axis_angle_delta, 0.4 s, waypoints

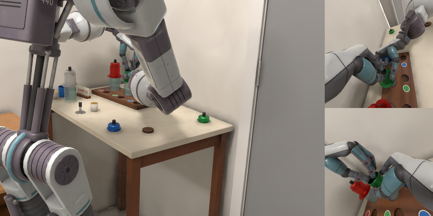R 827 321 114, 33 91 -25, 94 -35 0, 30, tips 23 22 153, 23 89 155, 9 55 79. L 828 329 159, -1 0 -100, -24 97 1, 7, tips 21 -42 153, 33 -70 155, 9 -69 154. Base. Camera -803 -813 581, 82 48 -30, 51 -86 4

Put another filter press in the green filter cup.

right position: 0.0 0.0 -0.2; rotation: -0.37 -0.24 -0.90 0.3; gripper: 1.5; thumb: 0.0 1.3 -0.2; index: 0.1 -1.4 -0.2; middle: 0.0 0.0 0.0
left position: -0.3 0.1 0.6; rotation: 0.00 -0.01 1.00 44.5; gripper: 1.4; thumb: 0.0 0.2 0.0; index: 0.0 -0.5 0.0; middle: 0.0 -0.6 0.0
base: 0.0 0.0 0.0
